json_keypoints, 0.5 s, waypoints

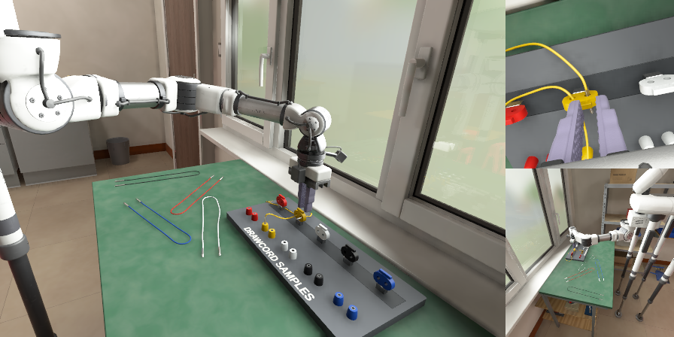R 787 -114 83, 0 0 -100, -2 -100 0, 15. Base. Camera 323 -627 452, 47 80 -37, 87 -49 3
{"arm": {"points": [787.5, -114.1, 203.1, 787.5, -96.2, 83.1, 786.9, -130.9, 83.0]}, "base": [0.0, 0.0, 0.000]}

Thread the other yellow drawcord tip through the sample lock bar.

{"arm": {"points": [768.5, -114.1, 175.3, 768.1, -96.3, 55.4, 767.6, -130.9, 55.3]}}
